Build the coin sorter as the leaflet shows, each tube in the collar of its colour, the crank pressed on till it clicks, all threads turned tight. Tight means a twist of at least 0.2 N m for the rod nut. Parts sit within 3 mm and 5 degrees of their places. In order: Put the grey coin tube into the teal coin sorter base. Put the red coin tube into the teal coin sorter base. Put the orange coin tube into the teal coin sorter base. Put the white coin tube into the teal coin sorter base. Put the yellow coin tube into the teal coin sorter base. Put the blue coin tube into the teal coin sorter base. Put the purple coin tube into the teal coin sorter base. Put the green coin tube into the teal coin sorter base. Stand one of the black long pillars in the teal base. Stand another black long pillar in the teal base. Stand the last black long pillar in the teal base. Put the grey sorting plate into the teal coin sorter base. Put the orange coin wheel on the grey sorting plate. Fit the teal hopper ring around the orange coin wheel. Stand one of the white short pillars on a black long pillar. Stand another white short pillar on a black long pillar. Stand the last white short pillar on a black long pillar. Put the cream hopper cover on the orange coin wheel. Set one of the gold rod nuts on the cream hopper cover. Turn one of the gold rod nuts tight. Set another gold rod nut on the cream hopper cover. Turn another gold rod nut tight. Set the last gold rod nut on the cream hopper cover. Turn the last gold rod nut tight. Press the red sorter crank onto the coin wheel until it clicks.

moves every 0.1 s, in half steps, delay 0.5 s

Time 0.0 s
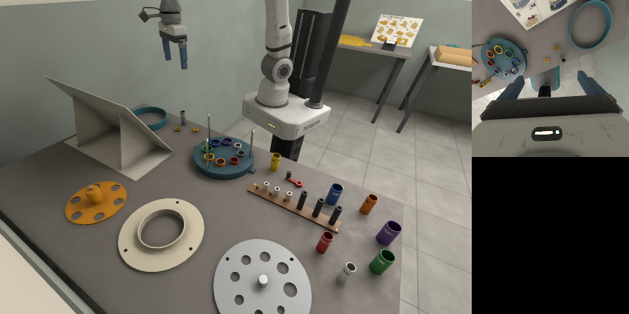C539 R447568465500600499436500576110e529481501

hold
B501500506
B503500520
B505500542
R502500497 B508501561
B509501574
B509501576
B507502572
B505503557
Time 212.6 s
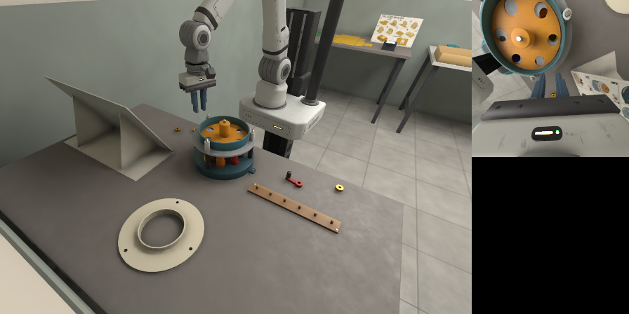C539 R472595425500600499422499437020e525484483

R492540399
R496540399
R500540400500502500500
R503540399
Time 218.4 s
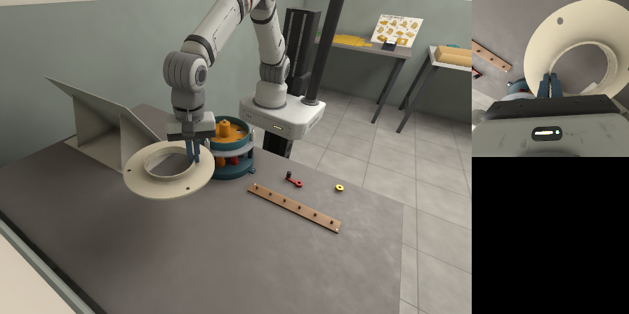C539 R479597365500600500402500480004e516505444

R530482551499538502500
R532484552500538500500
R532486552500538500500
R530488554502538501500
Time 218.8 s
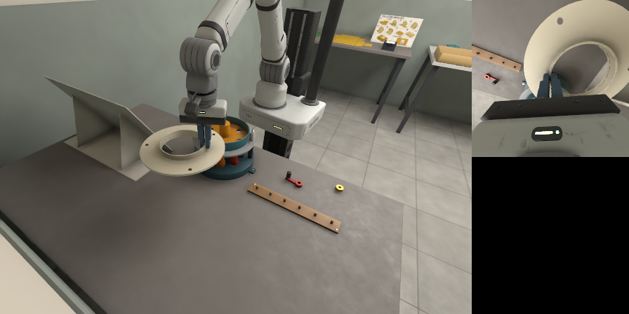C539 R485593376500600500400500508004e521497454

R530490554502538501500
R530496551500538500500
R530500551500536500500
R528506550502536501500
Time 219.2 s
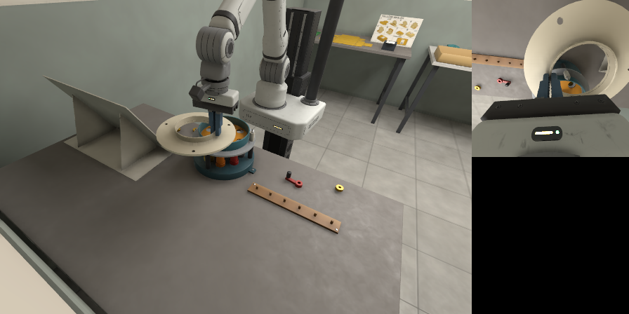C539 R491590387500600499407500536004e526490464

R527514544502532501500
R522526537502526501500
R515534525500518500500
R508532514500510500500
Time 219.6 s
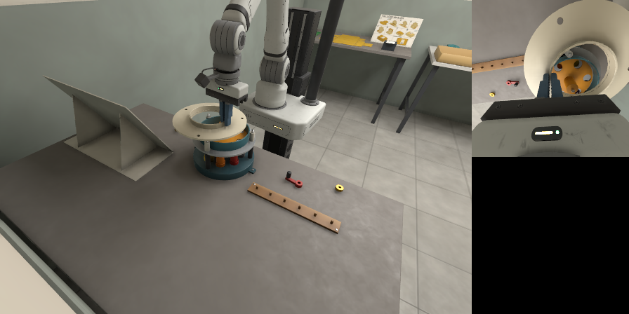C539 R497589397500600499418500558004e531485474

R501524505
R500512500
R500504500
hold
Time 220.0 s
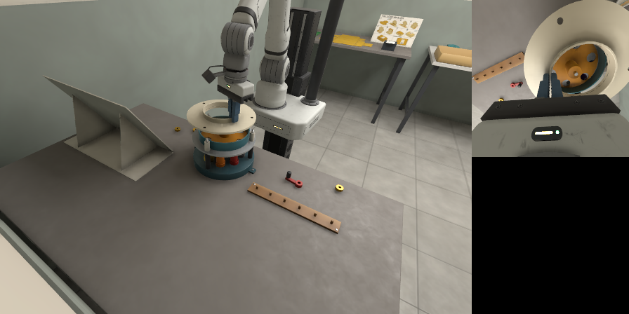C539 R503591407500600499435500576004e535483480

R502498501502500501500
hold
R500498500
hold
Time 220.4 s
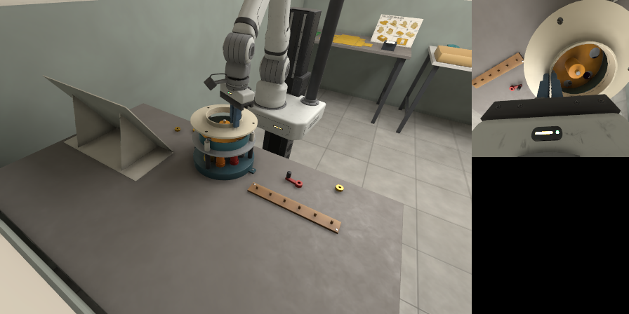C539 R504597409500600499441501580004e534483479

R499504502
R500508500503500499500
R500510500
R498510499
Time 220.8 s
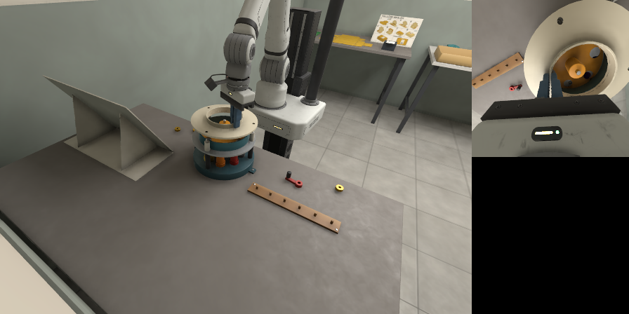C539 R504598409499600499440500580004e534483479

R499510502502498501500
R499510502
R500510500
R500510500
R502508501
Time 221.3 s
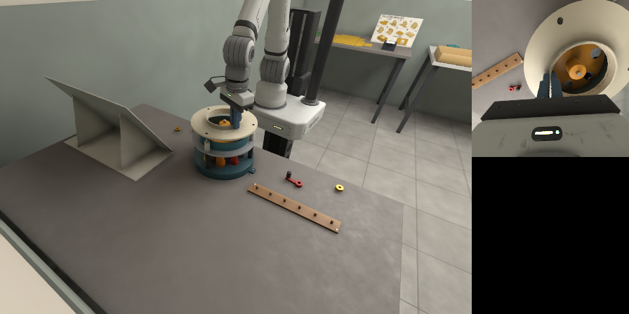C539 R504599409500600500440500580004e534484477

R500508500
R500508500
R499508502
hold
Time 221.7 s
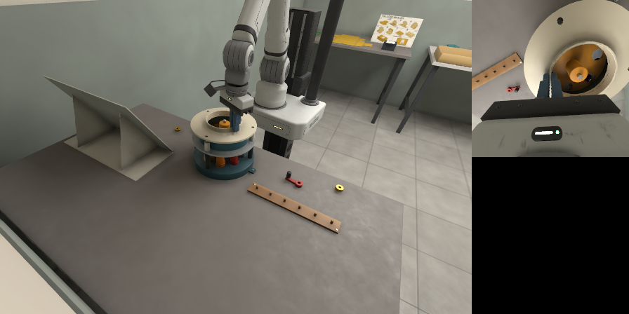C539 R504602409500600501440499580004e533484476

hold
hold
R500498500
hold
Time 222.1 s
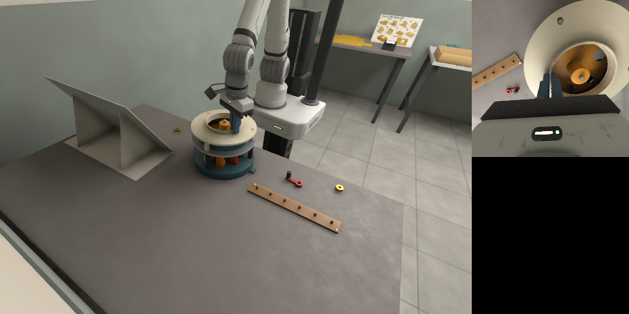C539 R504604409500600501440499580004e532485474

R502500501
R504500500
R502502501
R496500502
R495502501
R499500497
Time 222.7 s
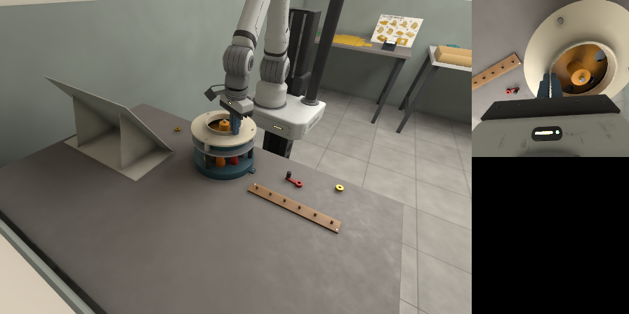C539 R504605409500600501440499580004e532485474

hold
R501500503
R500500504
R496500500
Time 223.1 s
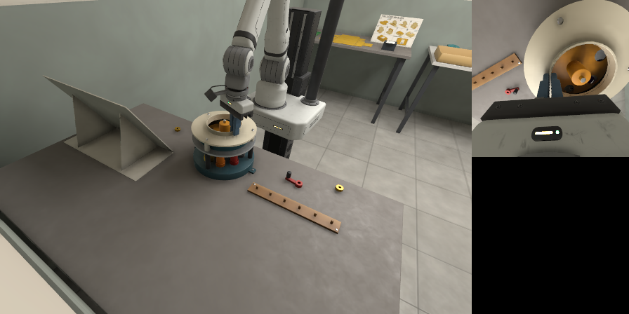C539 R504605409500600501440499580004e532485474

hold
R498500499
R500500500
hold
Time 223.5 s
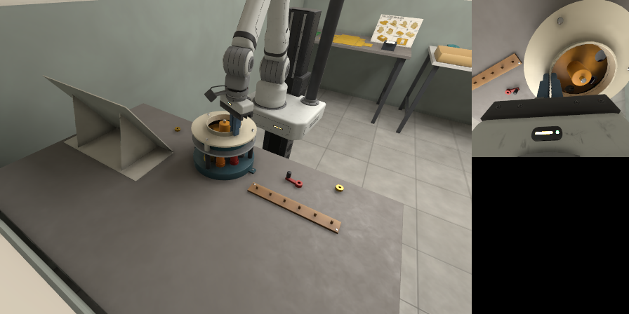C539 R504605409500600501440499580004e532485474

hold
R500502500500500500511
hold
hold
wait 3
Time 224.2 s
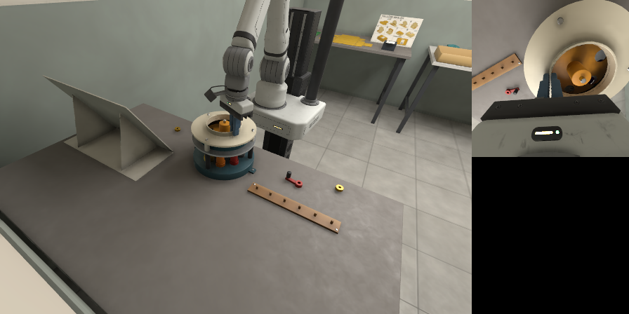C539 R504605409500600501440499580004e532485474

R499492502
R499480502
R495464509500498500500
R484450523500492500500
R468448544500482500528
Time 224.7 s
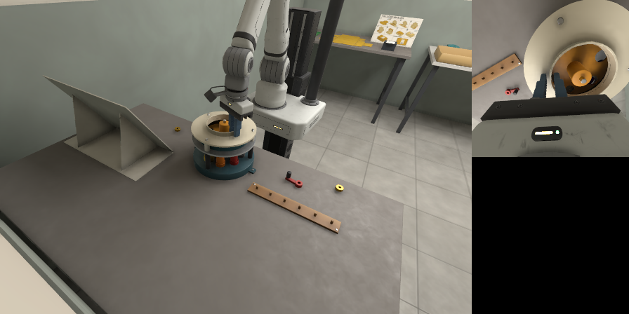C539 R504605409500600501440499580015e532485474

R453456565500474500500
R443474578500468500500
R438492586501466498500
R437506588501466498500
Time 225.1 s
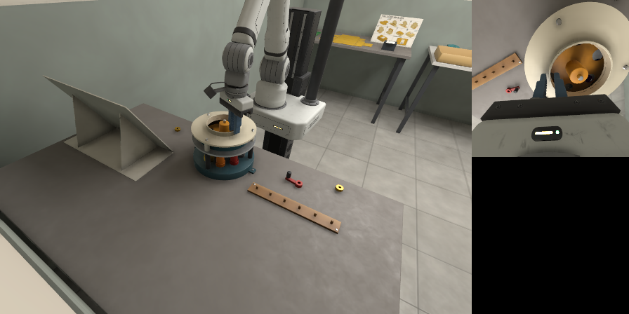C539 R504603409500600501440499580015e533484476

R437516588500466500500
R438520586500464500500
R438522586502464501500
R438526586502466501500
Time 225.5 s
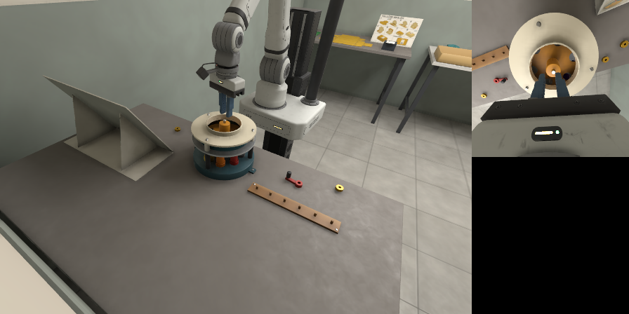C539 R495593422500600500427500568025e535481488

R439534585500466500500
R442546579500468500500
R445558574502470501500
R453572562502476501500
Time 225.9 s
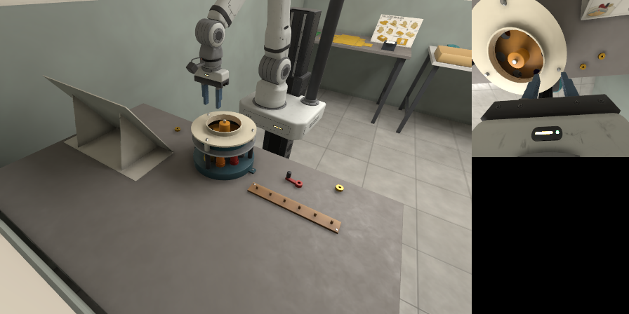C539 R481595440501600500412501548043e534481493

R466588545502482501500
R481598528502488501500
R493598512
R498588503
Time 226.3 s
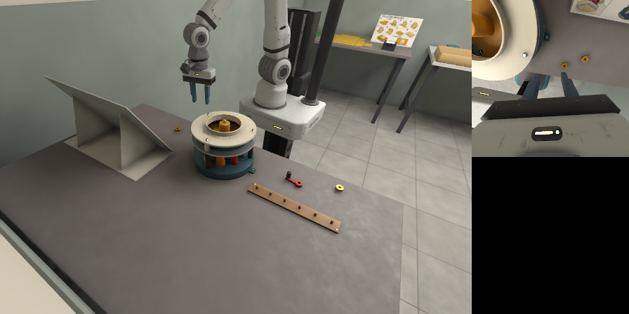C539 R468602457501600499403501525043e528481494

R500574500
R502556501
R502536501
R500522500
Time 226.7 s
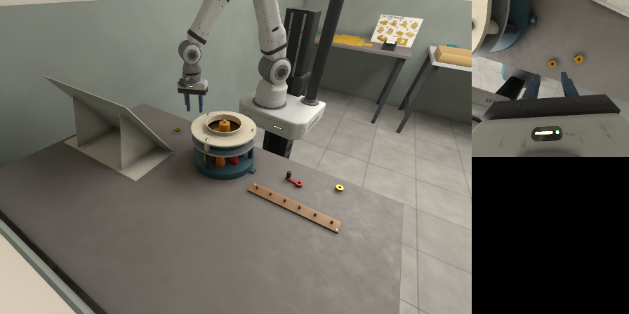C539 R461619468501600500401501511043e512486491

hold
hold
hold
hold
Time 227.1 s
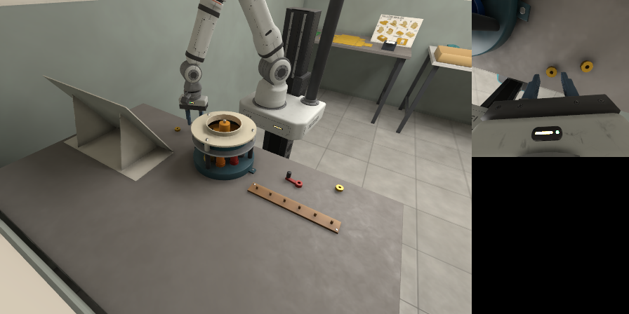C539 R461635468500600501401500511043e499493485

hold
hold
hold
R500502500
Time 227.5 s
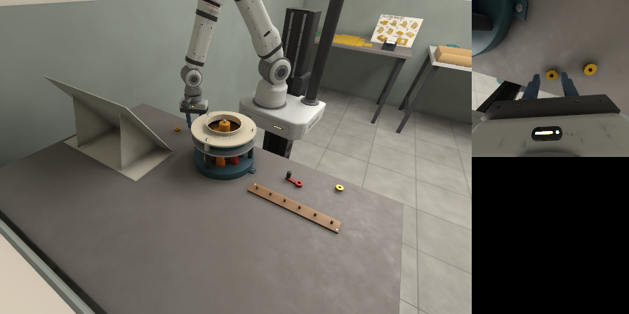C539 R461638468500600501401500511043e497495484

R499504502498500499500
R496506502
R496508502
R499508502
R499508502
R499510502
R500510500
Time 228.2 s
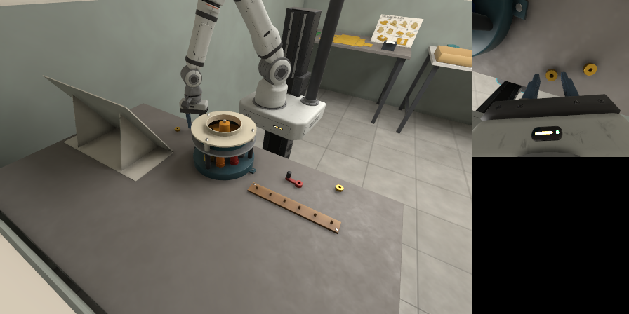C539 R460638468500600500401500511043e496495484

R500508500499500502491
R500508500
R500508500
hold
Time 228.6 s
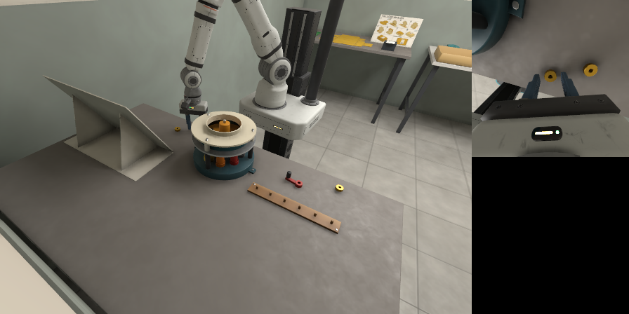C539 R460640469501600500401501511043e495496484

hold
R500498500500500500466
hold
R500500500
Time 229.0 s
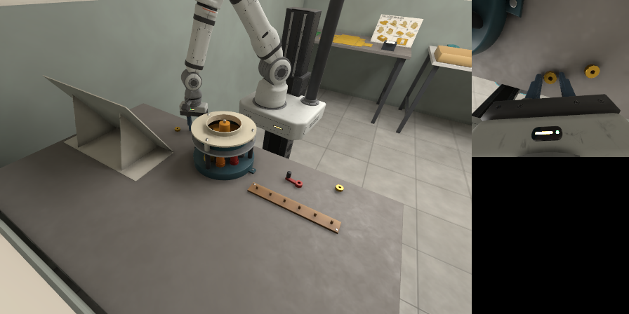C539 R460642469500600499401500511034e493497483

hold
hold
hold
R502486501
